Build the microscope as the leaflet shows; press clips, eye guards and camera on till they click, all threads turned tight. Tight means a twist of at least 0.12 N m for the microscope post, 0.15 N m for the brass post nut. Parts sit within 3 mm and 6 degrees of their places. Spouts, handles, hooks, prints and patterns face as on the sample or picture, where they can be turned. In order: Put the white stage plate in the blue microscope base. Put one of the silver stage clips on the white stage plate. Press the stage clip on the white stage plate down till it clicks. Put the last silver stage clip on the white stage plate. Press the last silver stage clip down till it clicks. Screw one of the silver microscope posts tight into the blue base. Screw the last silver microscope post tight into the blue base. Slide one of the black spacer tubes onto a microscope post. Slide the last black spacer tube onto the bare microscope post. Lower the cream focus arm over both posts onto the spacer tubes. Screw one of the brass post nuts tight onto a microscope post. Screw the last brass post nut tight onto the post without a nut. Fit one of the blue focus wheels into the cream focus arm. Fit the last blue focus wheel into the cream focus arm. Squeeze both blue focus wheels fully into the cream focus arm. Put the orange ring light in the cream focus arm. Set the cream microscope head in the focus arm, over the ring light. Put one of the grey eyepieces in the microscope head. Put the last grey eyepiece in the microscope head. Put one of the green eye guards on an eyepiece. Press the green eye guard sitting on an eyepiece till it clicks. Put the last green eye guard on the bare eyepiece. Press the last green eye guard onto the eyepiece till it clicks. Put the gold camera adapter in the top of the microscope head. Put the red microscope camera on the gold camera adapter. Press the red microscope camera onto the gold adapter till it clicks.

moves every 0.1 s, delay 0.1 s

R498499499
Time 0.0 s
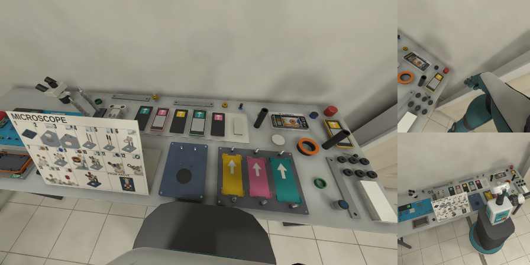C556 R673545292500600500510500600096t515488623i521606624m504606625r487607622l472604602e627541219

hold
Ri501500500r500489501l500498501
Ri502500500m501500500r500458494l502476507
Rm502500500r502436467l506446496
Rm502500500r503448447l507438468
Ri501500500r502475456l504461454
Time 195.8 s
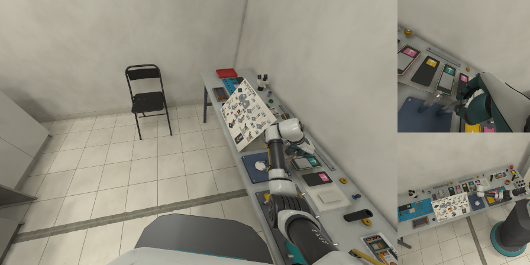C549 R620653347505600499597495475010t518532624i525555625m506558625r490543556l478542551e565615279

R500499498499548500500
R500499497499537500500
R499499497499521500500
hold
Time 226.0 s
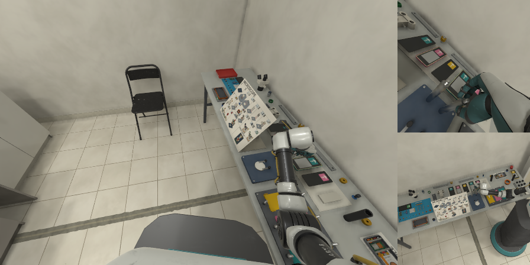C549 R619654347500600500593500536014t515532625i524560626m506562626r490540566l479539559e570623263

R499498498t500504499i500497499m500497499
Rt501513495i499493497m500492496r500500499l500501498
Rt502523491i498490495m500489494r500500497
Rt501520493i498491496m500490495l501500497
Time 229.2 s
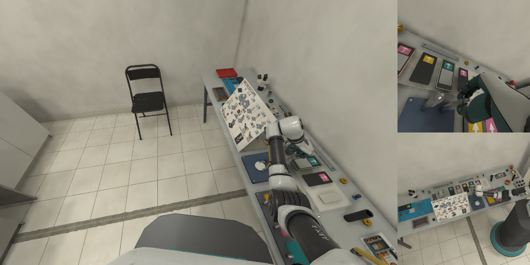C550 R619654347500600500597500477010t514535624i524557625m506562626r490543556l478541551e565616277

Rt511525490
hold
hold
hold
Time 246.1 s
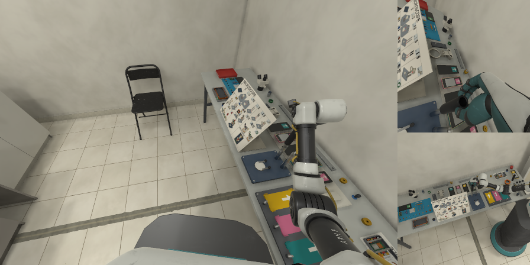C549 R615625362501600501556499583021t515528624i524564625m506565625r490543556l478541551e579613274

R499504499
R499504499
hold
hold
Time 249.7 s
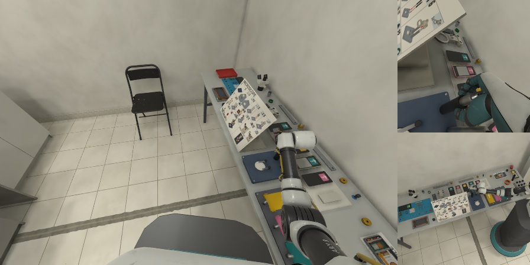C549 R616662362501600501556499583031t516523625i525569626m506570625r490543556l478541551e573620266

Rt500495500i499505500m500505500r500498506l501497504
Rt499499500r500499504l501499506
Rl501500504
Rm500499500r500500502l501500503
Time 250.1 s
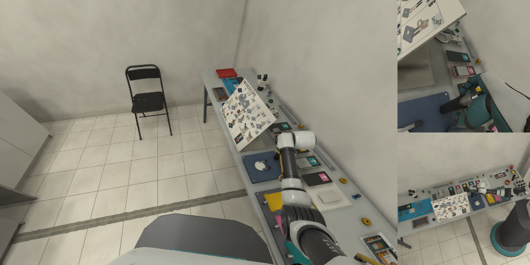C549 R616663362501600501556499583041t515519625i524575626m506575625r490541562l478539557e573620266

Rr500500502
Rr500500502l500500502
Rr500500502
Rr500500502
Rr500500502
R499495499
R498485499
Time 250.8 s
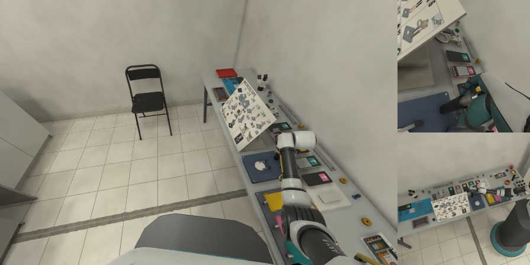C549 R616662362501600501556499583041t515519625i524575626m506575625r490540566l478539559e573620266

R497473499
R497465500
R499463499
R503464497500501500500
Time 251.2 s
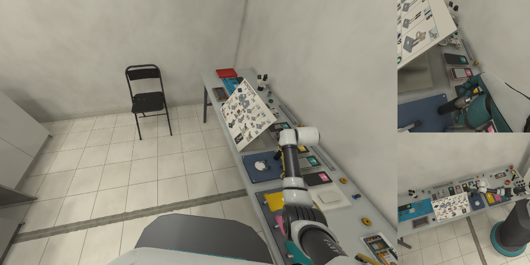C549 R615653362501600501556499583041t515519625i524575626m506574625r490540566l478539559e575619267

R510469491499502500500
R524480481499506500500
R536490472500509500500
R544497466500511500500
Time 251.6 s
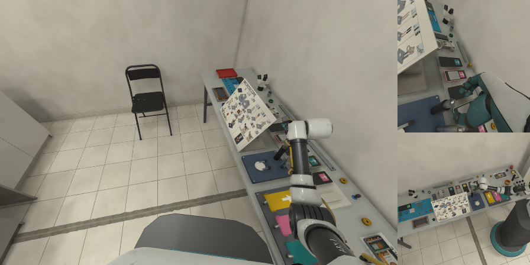C549 R622643357501600500560499580041t515519625i524575626m506575625r490540566l478539559e582617263

R546498466500512501500
R546498466500512501500
R545498466500512500500
R545498466500512499500
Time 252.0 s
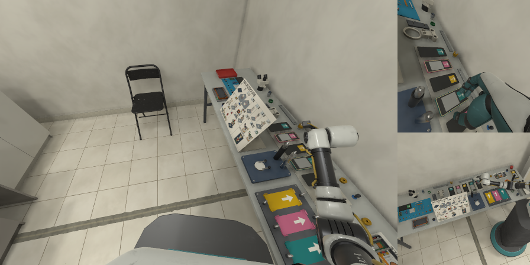C549 R637643347500600500570500571041t515519625i524575626m506575625r490540566l478539559e592614255

R545499466499512500500
R545502466500511500500
R542507468500511500500
R531519476500508500500
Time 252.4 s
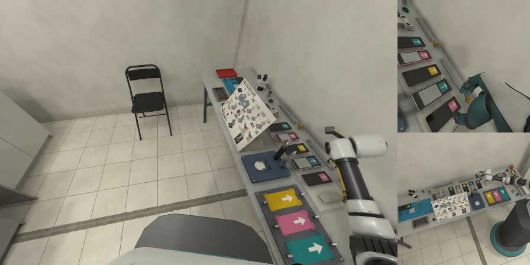C549 R657644332500600500581500558041t515519625i524575626m506575625r490540566l478539559e606606243

R519529485500505500500
R508531493
R501523498500501499500
R499511500
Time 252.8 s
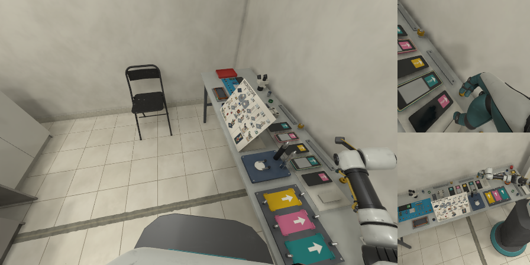C549 R664654327499600500585500553041t515519625i524575626m506575625r490540566l478539559e605607242

hold
hold
hold
B500500499
B502502494
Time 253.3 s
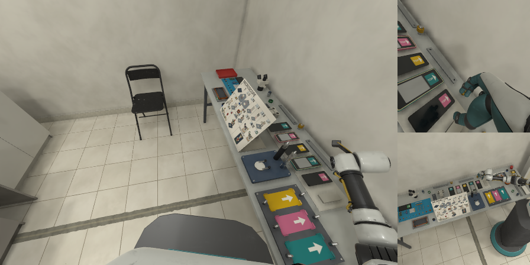C549 R664657327500600500585500553041t515519625i524575626m506574625r490540566l478539559e604608242

B504504484
B507507473
B510509462
B513512452
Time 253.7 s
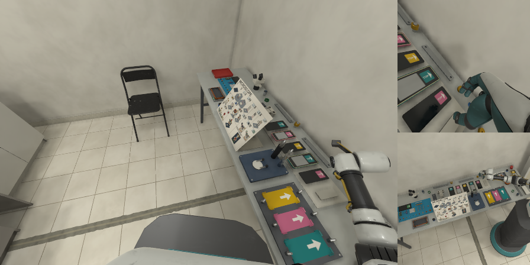C549 R664657327500600500585500553041t515519625i524575626m506575625r490540566l478539559e603608243

B515514443
B517516434
B519517429
R499499500 B521519422
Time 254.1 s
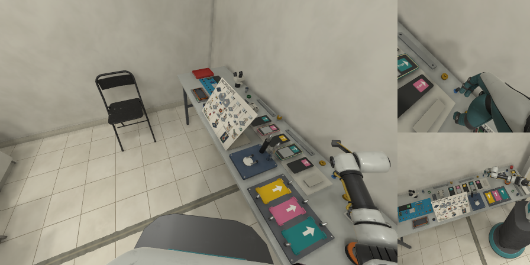C549 R664657327500600500585500553041t515519625i524575626m506575625r490540566l478539559e603608241

B522520419
B523520416
B523520417
B522519417
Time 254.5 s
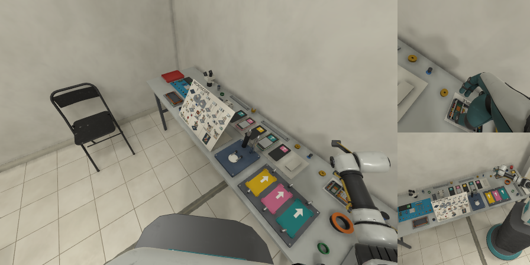C549 R664657327500600500585500553041t515519625i524575626m506575625r490540566l478539559e603608241

B521519419
B520518424
B519517430
B517515436
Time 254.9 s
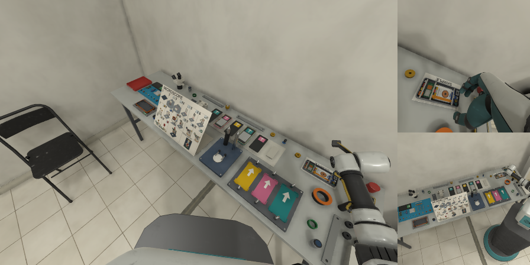C549 R664657327500600500585500553041t515519625i524575626m506575625r490540566l478539559e603608241

B515514444
B513512452
B510509462
B507506473
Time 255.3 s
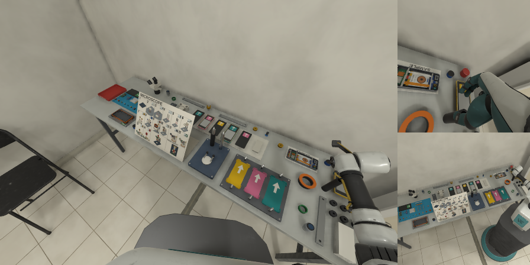C549 R664657327500600500585500553041t515519625i524575626m506575625r490540566l478539559e604608242

B504504485
hold
hold
hold
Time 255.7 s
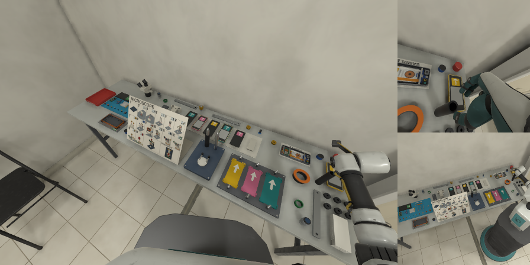C549 R665657327500600500585500553041t515519625i524575626m506575625r490540566l478539559e604608242

hold
R496505499t500499500i500501500m500501500
R493513499500499500500
R493518499
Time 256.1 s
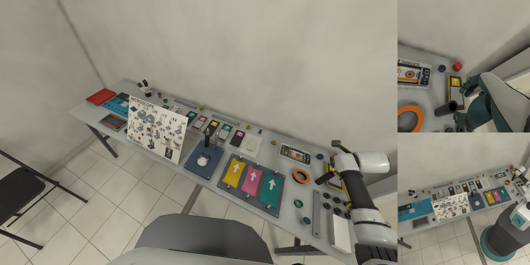C549 R664657327500600500585500553041t515519625i524575626m506575625r490540566l478539559e603609243

R496517500
R498515500
R499513500
R499507499
